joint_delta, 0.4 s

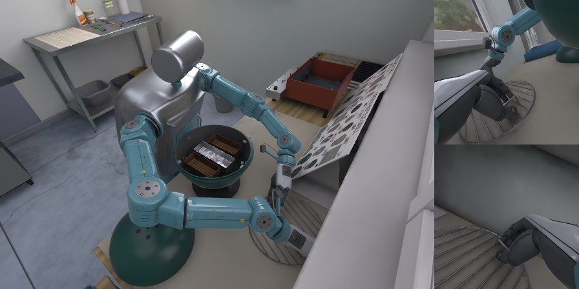R joints 119 51 -111 80 71 -37 67, 744 -317 814, 19 30 -94, 95 -30 10, 19, tips 15 29 124, 23 63 125, 6 64 125. L joints 93 -6 -73 47 113 -43 -31, 616 -203 816, -19 -50 -84, -41 82 -39, 18, tips 15 -30 124, 24 -63 125, 6 -62 125. Torso joints 114. Base. Camera 642 -647 1492, -32 65 -68, 92 40 -5

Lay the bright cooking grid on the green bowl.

R500500500500500500500489t500506500i500492500m500494500 L500500500501500500500489t500494500i500502500m500508500 B500500500
